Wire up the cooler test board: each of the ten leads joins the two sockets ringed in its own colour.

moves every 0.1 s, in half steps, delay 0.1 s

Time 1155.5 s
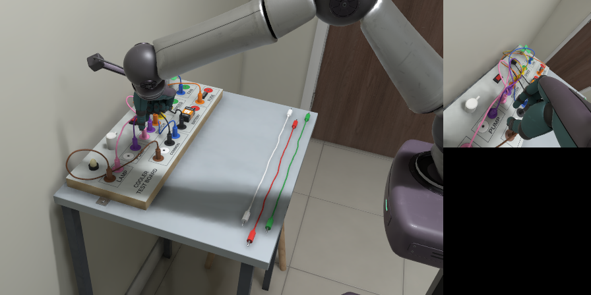C538 R469649464486599504522500598008t515530624i516563625m506543574r490540566l479539559e551558424

R582474439489584478500
R581482441484584473500e479528505
R581488445478584472500e479530521
R581494447472584472500e481528534
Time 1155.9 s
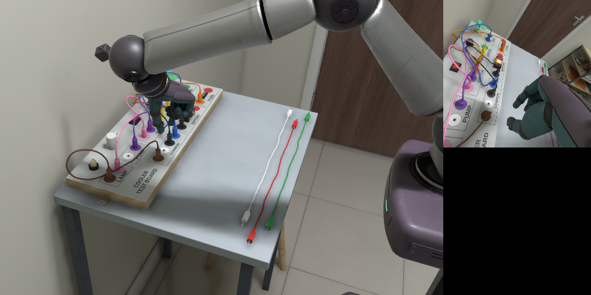C538 R483645454499600501563500578008t515530624i516563625m506543574r490540566l479539559e550559421

R581498447468582473500e490520543
R580502449461580476500e499510550
R582506450457578479500
R584508452452578483500
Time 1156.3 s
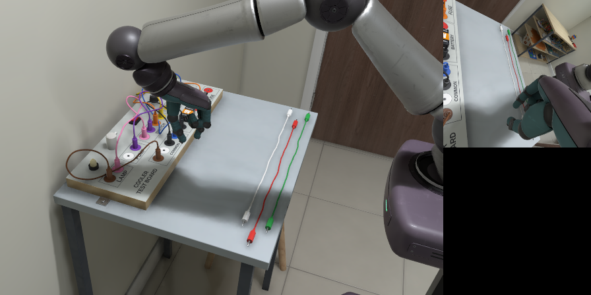C538 R494645446508599485588500547008t515530624i516563625m506543574r490540566l479539559e548561426

R586512450449576486500
R586518450447574492500
R586526450441572499500
R591536449439568503500
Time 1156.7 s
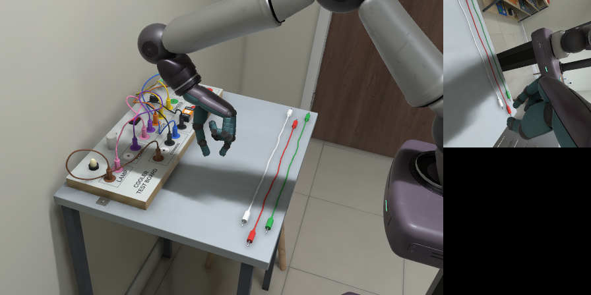C538 R509647435501588453600499502008t515530624i516563625m506543574r490540566l479539559e554557436

R590554451436558509500
R586572450435544513500
R569590460445528514500
R549602471462514511500
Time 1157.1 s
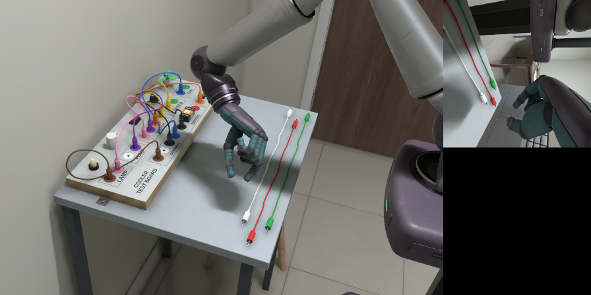C538 R521653427482570431596499474008t515530624i516563625m506543574r490540566l479539559e561553446

R529596484479506507500e470564550
R515580492e473556534
R509550497
R504526499
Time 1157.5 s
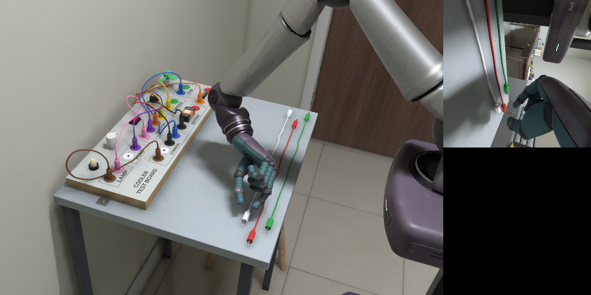C538 R526669423474556421595498468008t515530624i516563625m506543574r490540566l479539559e557563455

hold
hold
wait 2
R502502502
R501508504
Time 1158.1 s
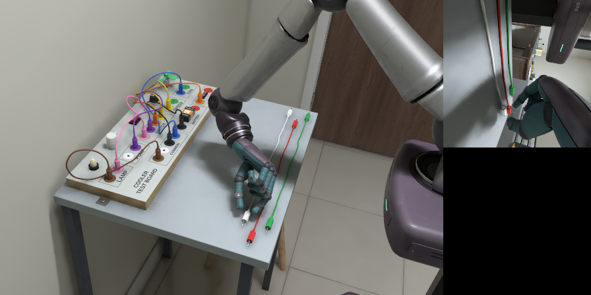C538 R527671423474556421595498468008t515530624i516563625m506543574r490540566l479539559e556565456

R501512504
R502514502
R502514500
R502514500
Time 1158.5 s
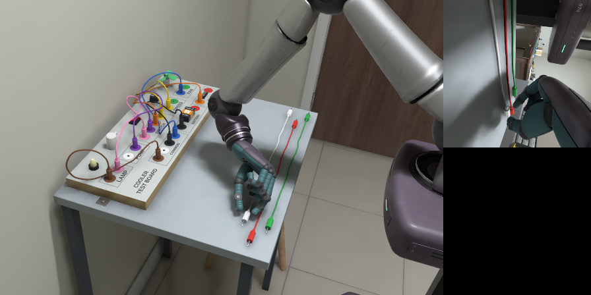C538 R526673423474556421595498468008t515530624i516563625m506543574r490540566l479539559e555566457

R502514500
R502514500
R502514500
hold
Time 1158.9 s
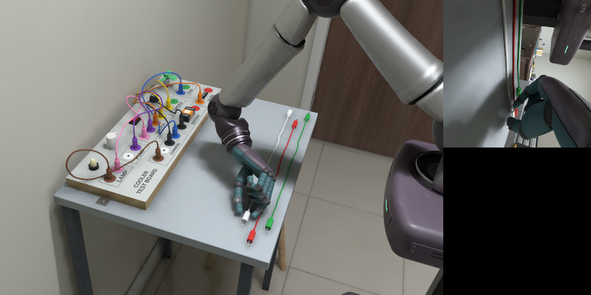C538 R527676423474556421595498468008t515530624i516563625m506543574r490540566l479539559e554568457

hold
R502498500
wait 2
Rt502501500
Ri499500500
hold
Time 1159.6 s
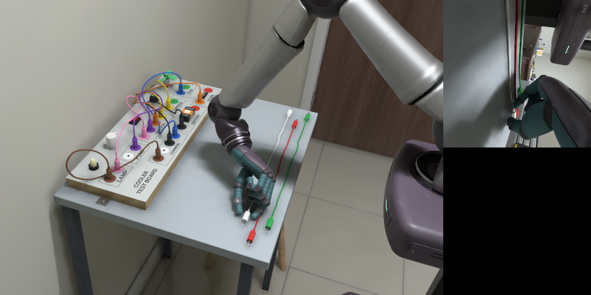C538 R527676424474556421595498468008t515531624i515563625m506543574r490540566l479539559e554569457

Rt501505500i500496500
Ri501495500
Rt500505500i500495500
Rt500505500i500495500
Rt500501500i500499500
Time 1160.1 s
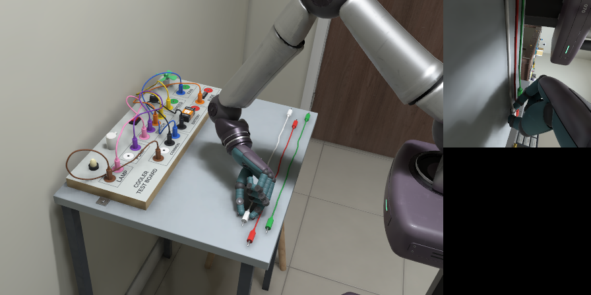C538 R527676424474556421595499468002t515534624i516559626m506543574r490540566l479539559e554569457

Rt501505498i501495498m500500499r500500499
Rt502509496i502490496m500500497r500500497l501501498
Rt502511496i502489496
Rt501509497i501491497m500500497r500500497l501500497
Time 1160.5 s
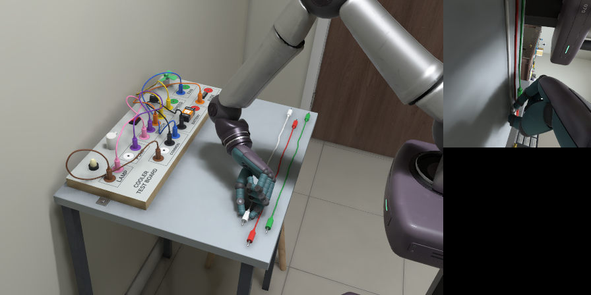C538 R527676424474556421595498468000t515536624i516558625m506543572r490540564l479539558e554569457

Rt501506499i501494498m500500497r500500497l500500498
Rt500505499m500500497l500500498
Rm500500497r500500497l500500498
Rm500500497l500501498
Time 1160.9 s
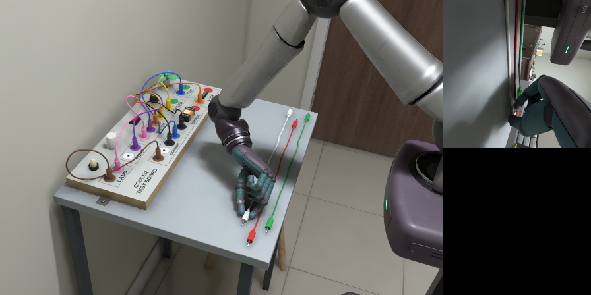C538 R527676424474556421595498468000t515535624i516558625m507544569r490540561l479540555e554569457

Rt501506498i501495498m500500497r500501498
R500494500
R500480500
R500460500
R500434502
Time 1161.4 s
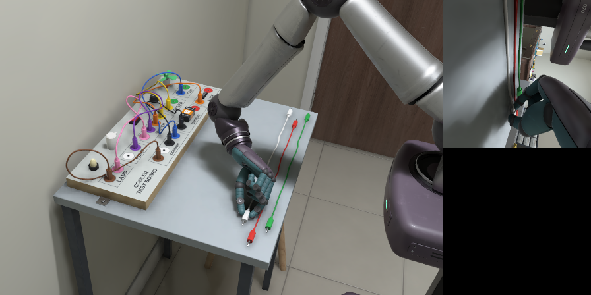C538 R526676424474556421595498468000t515536624i516558625m507544566r490541559l479541553e554568457

R497410506504500499500
R484390516521500493500
R472384524540494488500
R457396532557482484500
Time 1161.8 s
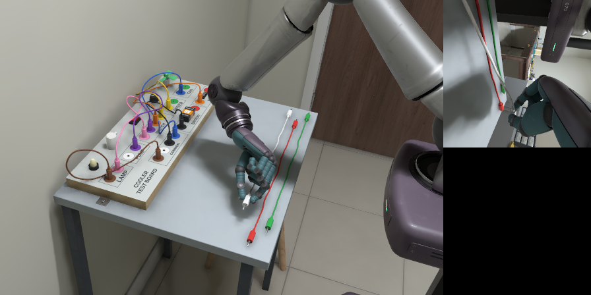C538 R525663425475559423595499468000t515536624i516558625m507544566r490541559l479541553e559559453

R450416535565468483500t501506498i501493498m500501499r499501499l500501499
R446438536569454486500t501508498i501491498
R446454536568446492500t501509497i501490497m500501498r500501498l500501498
R448464535565438498500t501511497i501489496r500501498
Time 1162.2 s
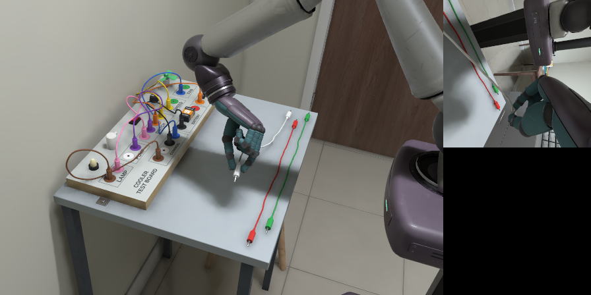C538 R519649431490583445598499481000t515536624i516558625m507544565r490542558l478541553e561551440

R452472535562434503500t502512496i502488495
R455478534558430507500t501513496i502487495m500500499
R457484534555428512500t502513496
R459488534552426518500e509486443
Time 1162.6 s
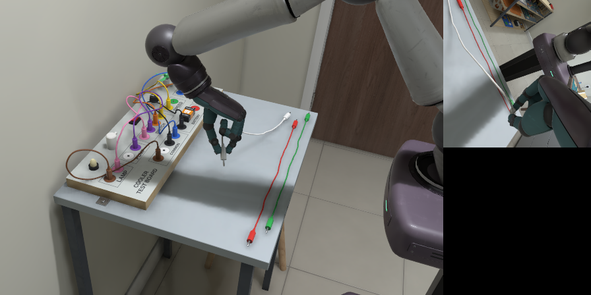C538 R511645438504597476599500517000t515536624i516557625m507545563r490543556l478542551e558551428

R460490537549426523500e522476449
R462494537545424527500e533470456
R462496537540422530500
R464500539536420532500
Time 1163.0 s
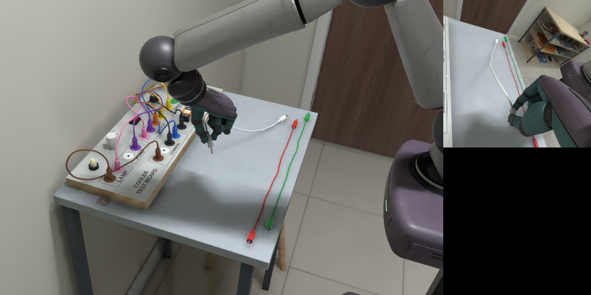C538 R503643444496600504584501554000t515536624i516557625m507545563r490543556l478542551e560548419

R466502541532420533500
R467506544525418534500
R467508544519418535500
R467510544515416537500
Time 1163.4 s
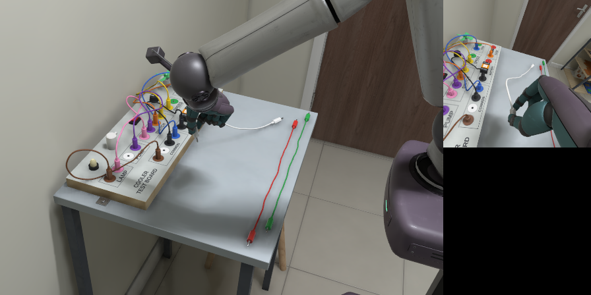C538 R496643451473595516553500585000t515536624i516557625m507545563r490543556l478542551e568542415

R470512542509420534500
R477514531505434523500
R485514522500450514500e509494509
R489512517499464510500
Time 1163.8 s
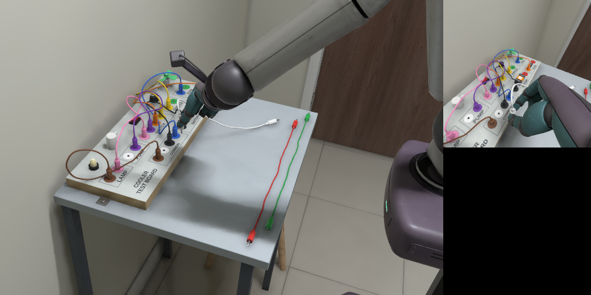C538 R489643458451587506512500599000t515536624i516557625m507545563r490543556l478542551e575538415

R491510519499470508500t501512496i502488496
R493514519499472506500t500508498i501493498e495502523
R493514517499472506500t501505499i501495499e504500571
R493514517499472504500m500500501r500500501e513500617
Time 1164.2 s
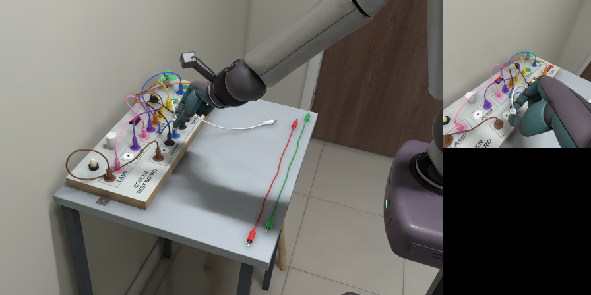C538 R487645460446584497494500600000t515536624i516557625m507545563r490543556l478542551e575538416

R489506517499474504500t501505498i501494498l501499501e522504635
R485502516499474504500m500500502e521508618
R486504514499474504500t500506498e516512593
R486506514500474502500e511516578
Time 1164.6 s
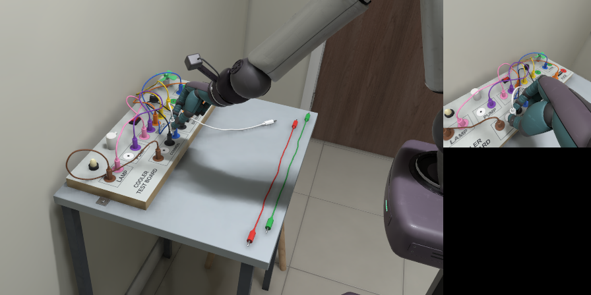C538 R485648462446584488479500598001t515535624i516558625m507545564r490543557l479541552e577538435

R488510514500476502500r500500501e510518570
R487512516500476502500e508520568
R485532520500478502500e500538583
R481556521500480502500e489560603
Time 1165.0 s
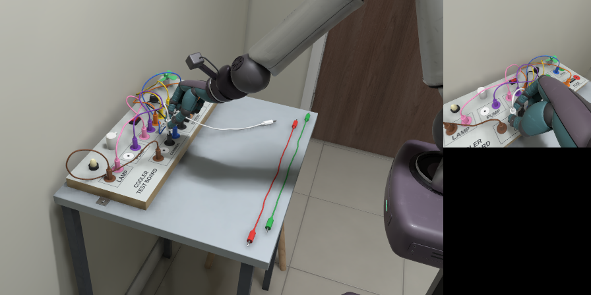C538 R482649464448583480464500593001t515535624i516558625m507545565r490542558l479541552e578541447

R483568518500486500500e486572609
R490564513e490570598
R497542506e494550566
Re497528536
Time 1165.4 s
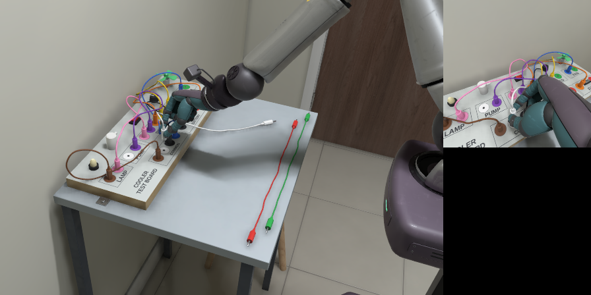C538 R479659467450583475456500590001t515535624i516558625m507545565r490542558l479541552e577550462

R502508498500500502500
hold
hold
hold
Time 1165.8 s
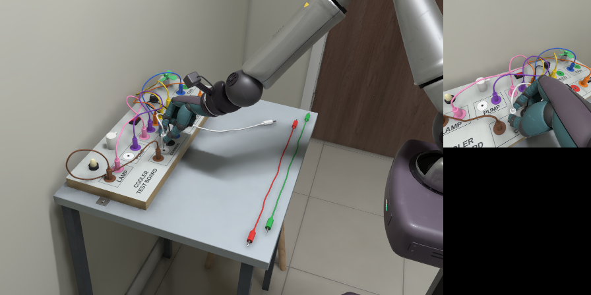C538 R479662467450583475456500590001t515535624i516558625m507545565r490542558l479541552e576554467

R502500500i501493498
R504504501502500502500t501507498r500500499
R506508501501500504500m500500499e505518523
R506508501e508522529
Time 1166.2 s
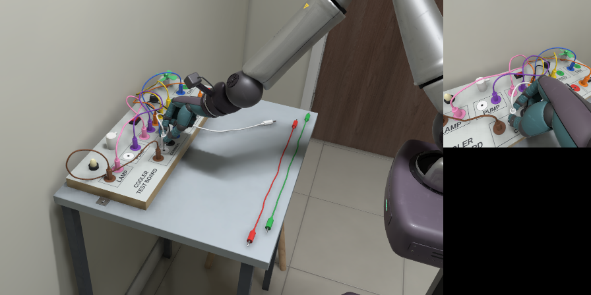C538 R479662467449583475456500590001t515535624i516558625m507545565r490542558l479541552e576554468

R504508501e508522529
R502508500e506522525
R502508498e504522525
R502510500e504522525
